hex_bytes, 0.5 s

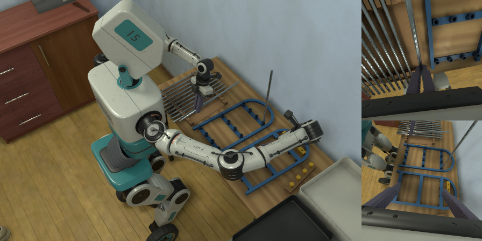R 304 1228 865, -27 84 47, 86 0 50, 128. L -22 1389 1186, -20 96 -18, 52 -6 -85, 8. Base. Camera 2189, -6 78 63, 100 8 0

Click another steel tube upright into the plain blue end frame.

8008008008008008000008E2A8560C73CBE2A06FFF800800800
